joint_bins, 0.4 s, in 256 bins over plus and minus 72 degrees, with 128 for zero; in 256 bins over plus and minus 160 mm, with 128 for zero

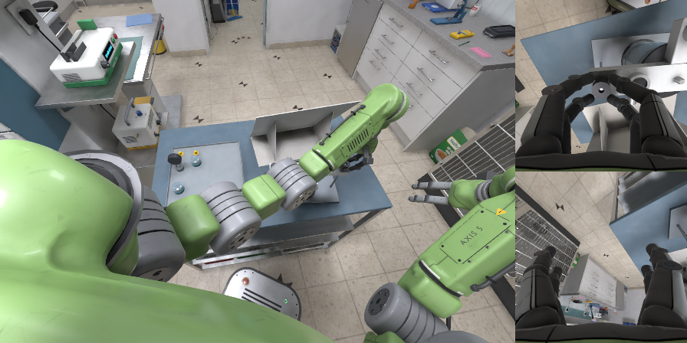R joints 20 -26 87 75 124 142 14, 494 -351 280, 41 -15 -90, 3 99 -15, 126, tips 18 -74 147, 18 74 147, -18 74 147, -18 -74 147. L joints -31 49 12 53 116 152 76, 586 -102 195, 0 1 -100, -32 95 1, 19, tips 18 17 147, 18 -18 147, -18 -18 147, -18 18 147. Torso joints 779. Base. Head 23 57. Camera 98 26 762, 50 21 -84, 39 -92 0

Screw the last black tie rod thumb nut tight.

128 128 128 128 128 128 128 255 128 128 128 128 128 128 128 128 128 128 128 128 128 134 115 136 125 132 204 38 128 128 128 128 128 128 128 128 128 128 128 128 128 128 128 128 128 128
